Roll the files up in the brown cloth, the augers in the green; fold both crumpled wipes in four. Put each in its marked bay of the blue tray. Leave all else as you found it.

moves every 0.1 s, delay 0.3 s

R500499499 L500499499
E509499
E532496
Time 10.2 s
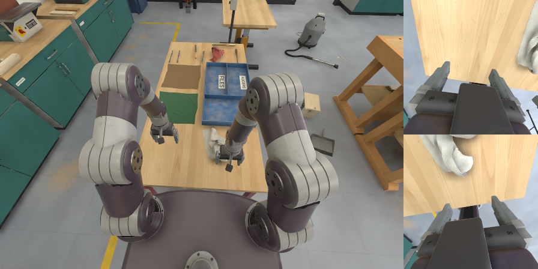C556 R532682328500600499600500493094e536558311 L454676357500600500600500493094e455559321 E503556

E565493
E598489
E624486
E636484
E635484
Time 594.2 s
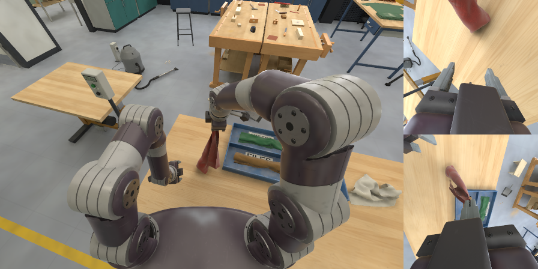C552 R515629358500595531501469595002e536537286 L471693341516584551511550414073e464575317 E500552

L525497495504492484500
L525498497502492484497
L525498499500493483500
L525498500498494483497
L526498501497494483500
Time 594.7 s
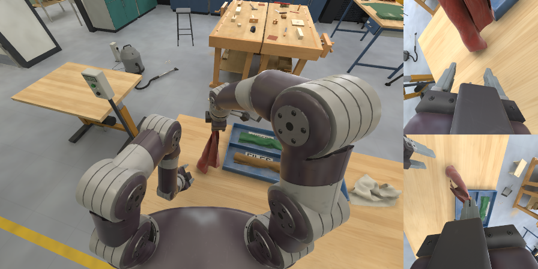C552 R515629358500595531501469595002e536537286 L483692338527573562538551423067e474582314 E500552

L526498501497494482497
L525497501497494482500
L525497502497494483497
L525497501497494483500
L525497501498494483497
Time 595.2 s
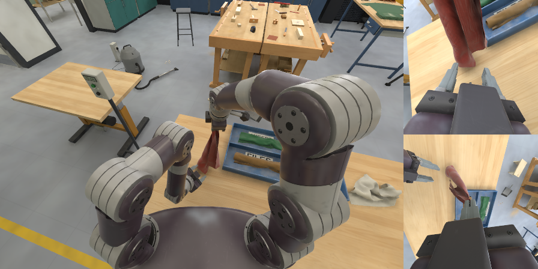C552 R515629358500595531501469595002e536537286 L497691338540564565562533429058e482587311 E500552

L521497501498495485500
L515497501499496489497
L508498500499498494500
L502499499500500498497
hold
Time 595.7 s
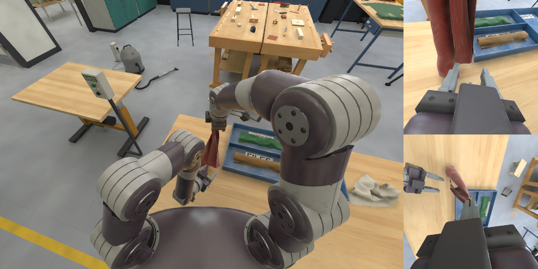C552 R515629358500595531501469595002e536537286 L511690340551553567577507436052e489592309 E500552

hold
hold
Le508503508
Le508503508
L500500499500500500497
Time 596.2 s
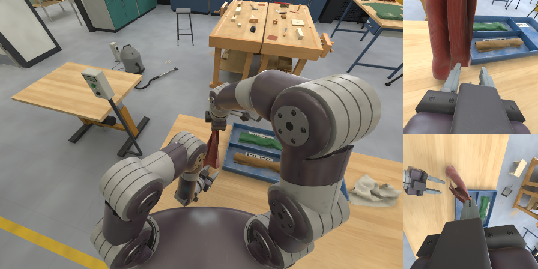C552 R515629358500595531501469595002e536537286 L514689340554550568578500438046e490593308 E500552

L500500499500500500497
hold
hold
hold
R499498499 L494499498501501504500
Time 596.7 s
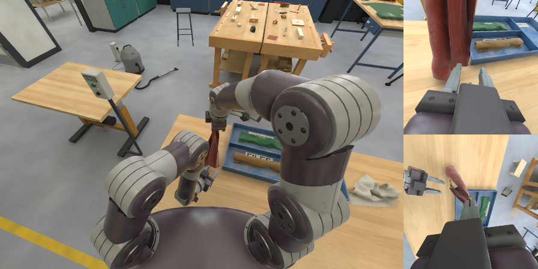C552 R515629358500595531501469595002e536537286 L514690340554550568578500438043e491593310 E500552

R499497498500501501500 L488500497502503508500
R498495498499502502500 L482500497503505512500
R498494498499502503500 L477501496504506515500
R497494498499502503500 L475500496505506517500
R497495498499503503500 L475500496505506517500
R498494498499503504500 L475501496504506517500
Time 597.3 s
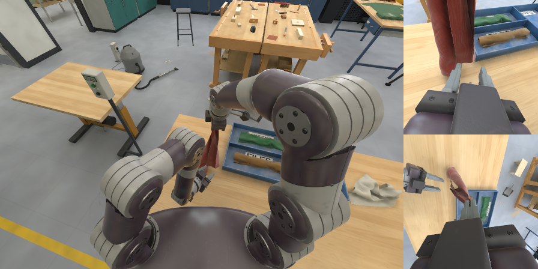C552 R514628358498595530503470595002e536537286 L508690339550555567574513434043e488591311 E500552

R498494498499502504500 L475501496504506517500
R498494498499502503500 L476500497505506517500
R498494498500503503500 L475500496505506517500
R498494498500503503500 L475500496504506517500
R498495497499502503500 L477500497504505516500
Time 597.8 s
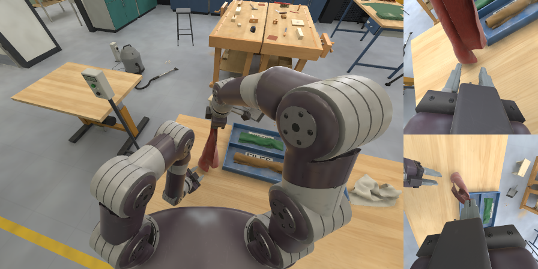C552 R513625357493596528509472596002e538537285 L495690338539563567557540428043e481588314 E500552

R498497498 L486500498503503509500
R499498499500501501500 L495499498501501503500
L498499499500500502500
R498499497499506502500 L490500500498504507500
R495499496498511503500 L480501501496508512500
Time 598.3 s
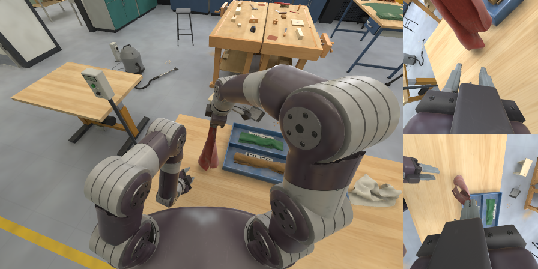C552 R512623357490596527514474596002e538536284 L484691336530567568539557427043e476587315 E500552

R493498496498513503500 L475501502495509515500
R493498496497513504500 L475501502495509516500
R493498495497512504500 L476501501495509516500
R494498495498513504500 L477500502495509515500
R494498496498513504500 L476500502495509515500
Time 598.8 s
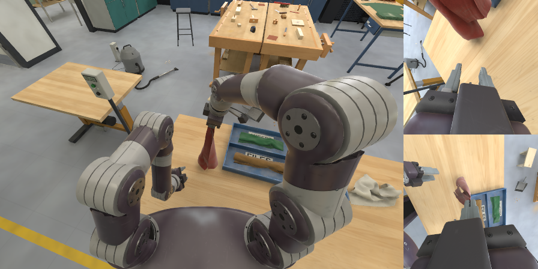C552 R510623356490596526530477593002e538536284 L476691337524575561519558421043e468582318 E500552

R494498496498513504500 L475500501495509516500
R494498496497513504500 L475500502495509516500
R494499495497513504500 L476500502494508514500
R493499495497514504500 L478500504491502509500
R492499495497516504500 L479500506488496503500
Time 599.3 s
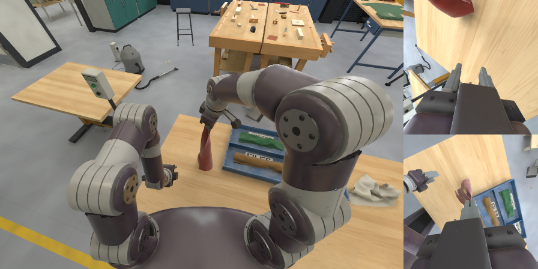C552 R507622354490596525553485583002e537536284 L462692339510586551487552415043e459575318 E500552

R491499495497518505500 L480501506486494500500
R490499494497518505500 L480501506485493499500
R491499494497518505500 L480500506485493499500
R492499495498517505500 L481499505486493500500
R493499496498514504500 L485499504489494500500
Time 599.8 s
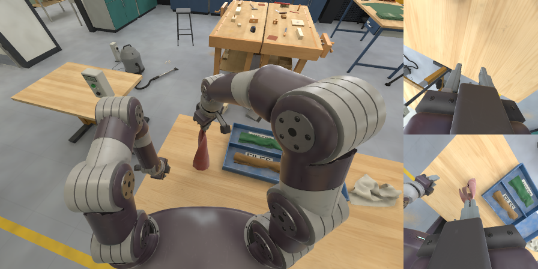C552 R503622353489597522574493567002e536536284 L451693341501594534482534408043e451569319 E500552

R495499496498511503500 L488498504491495500500
R496499496498509503500 L488498505492496501500
R496500497498508502500 L491499503493497499500
R496499497499509502500 L493500502494497498500
R497499497499508502500 L492500501494497499500
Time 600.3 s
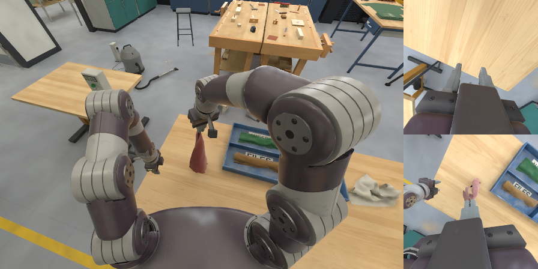C552 R498622351488597522591502541002e535537283 L441693345499599510494510401043e445568323 E500552

R499499497499505502500 L494499500496498500500
R500499498
hold
hold
hold
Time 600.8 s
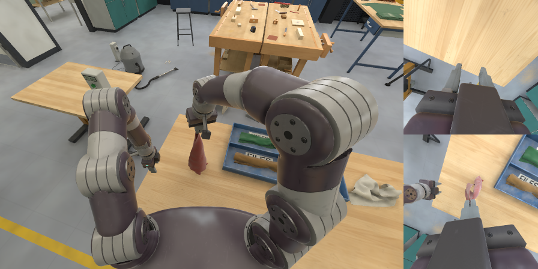C552 R497622350488597521595506529002e534537283 L437693346500600500499500400043e442569326 E500552

hold
hold
hold
hold
B499498500
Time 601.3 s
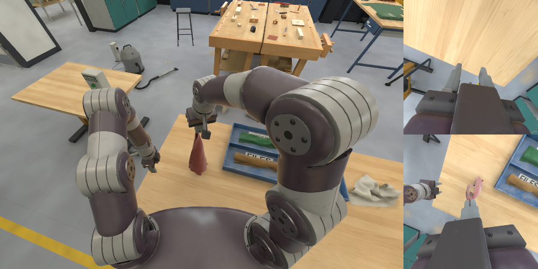C552 R497622350488597521595506529002e534537283 L437693346500600500499500400043e442569326 E500552

B497493498
B494486495
B490479492
B487472490
B484465488
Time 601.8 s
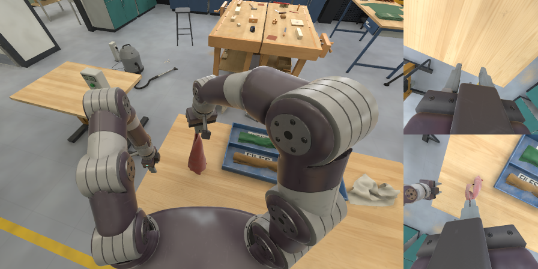C552 R497622349488597521595506529002e535537283 L438693346500600500499500400043e442569326 E500552

B481458485
B478453483
B476449482
B474445480
B472441479
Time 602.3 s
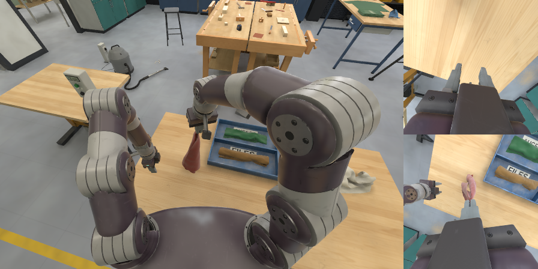C552 R497622349488597521595506529002e532537284 L438693346500600500499500400043e439569326 E500552

B471438478
B470437477
B470435477
B470435477
B470436477
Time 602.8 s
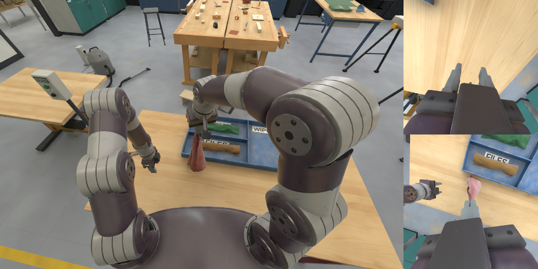C552 R497622350488597521595506529002e531537285 L437693346500600500499500400043e438569327 E500552

B471439478
B472441479
B474444480
B476448482
B478453483
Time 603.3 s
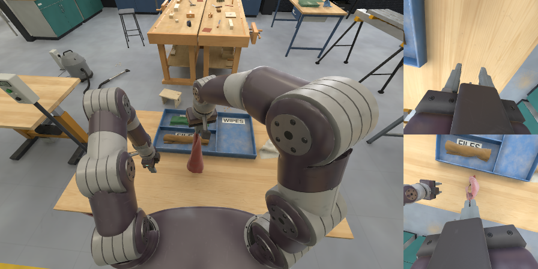C552 R496622350487597521595506529002e530537285 L437693346500600500499500400043e437569327 E500552

B480459485
B483465487
B487471490
B490477492
R498500500 B493485495
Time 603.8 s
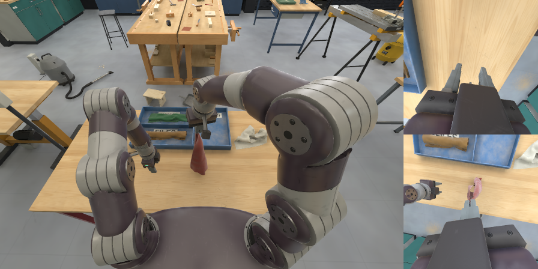C552 R496622350487597521595506529002e531537285 L437693346500600500499500400043e438569327 E500552

B497493497
hold
hold
hold
hold
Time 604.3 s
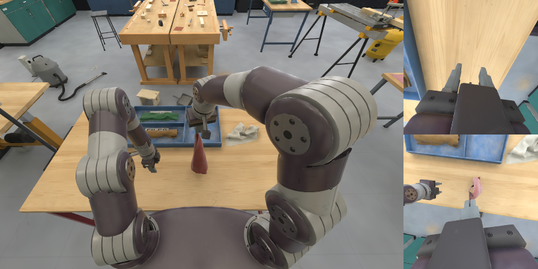C552 R496622350487597521595506529002e533537284 L437693346500600500499500400043e440569327 E500552

hold
hold
hold
hold
hold
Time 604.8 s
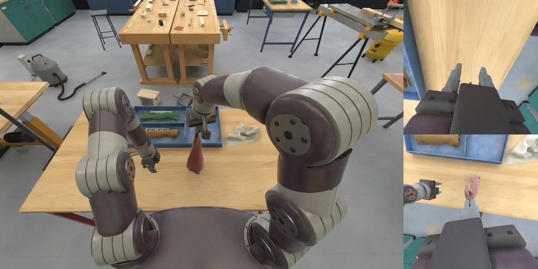C552 R497622350488597521595506529002e534537283 L437693346500600500499500400043e441569326 E500552

hold
hold
hold
hold
hold
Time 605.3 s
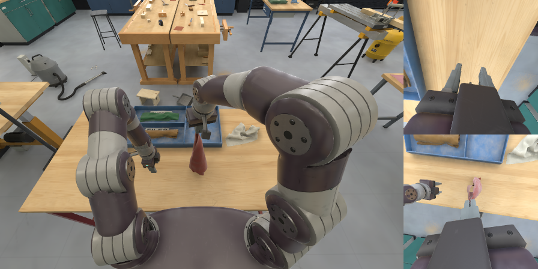C552 R497622350488597521595506529002e534537283 L437693346500600500499500400043e442569326 E500552

hold
hold
hold
hold
hold
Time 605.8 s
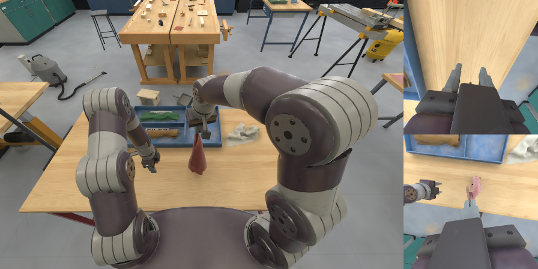C552 R497622350488597521595506529002e534537283 L437693346500600500499500400043e442569326 E500552

hold
hold
hold
hold
hold
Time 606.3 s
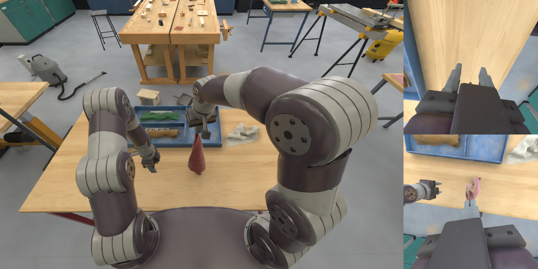C552 R497622350488597521595506529002e534537283 L437693346500600500499500400043e442569326 E500552

hold
hold
hold
hold
hold
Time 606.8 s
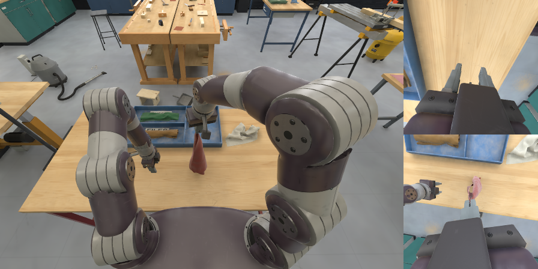C552 R497622350488597521595506529002e534537283 L437693346500600500499500400043e442569326 E500552

hold
hold
hold
hold
hold
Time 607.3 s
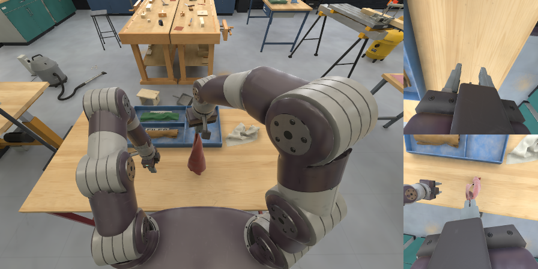C552 R497622350488597521595506529002e534537283 L437693346500600500499500400043e442569326 E500552

hold
hold
hold
hold
hold
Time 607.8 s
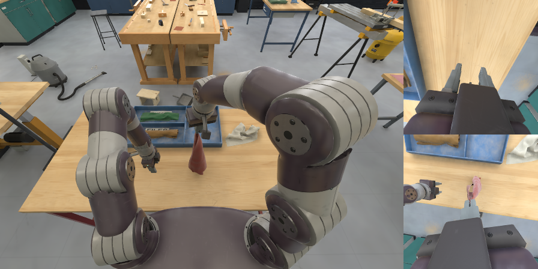C552 R497622350488597521595506529002e534537283 L437693346500600500499500400043e442569326 E500552

hold
hold
hold
hold
hold
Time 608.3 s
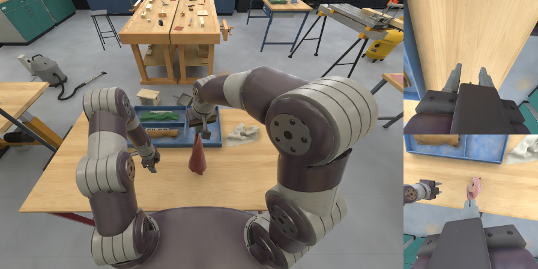C552 R497622350488597521595506529002e534537283 L437693346500600500499500400043e442569326 E500552

hold
hold
hold
hold
hold
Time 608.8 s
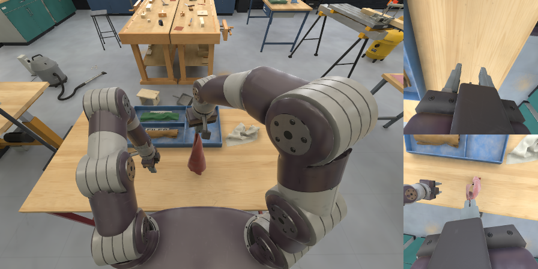C552 R497622350488597521595506529002e534537283 L437693346500600500499500400043e442569326 E500552

hold
hold
hold
R507506499499500499500 L503499498
R515514500497500497500 L506499497
R523521501496500496500 L509500497
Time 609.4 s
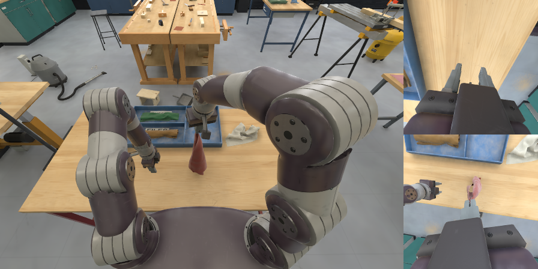C552 R497622350488597521595506529002e534537283 L437693346500600500499500400043e442569326 E500552

R529526501496500496500 L510500497500499500500
R533528501496500497500 L510499497
R533529500496500497500 L509499497
R533528501497500497500 L508499497
R533528501497500498500 L508499497
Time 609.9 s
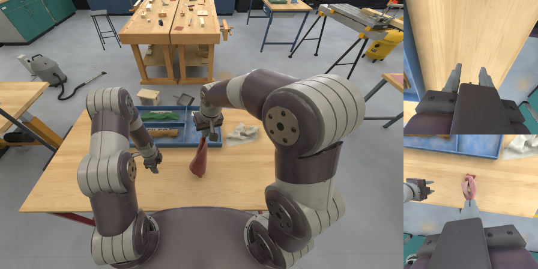C552 R505631350492599515596503529002e534538288 L440693345500600500500500400043e444569326 E500552

R532527501497501498500 L508499498
R532527501497501498500 L508499498
R533528501497500498500 L508499497
R533528501497500497500 L508499497
R532527502498500497500 L508499497
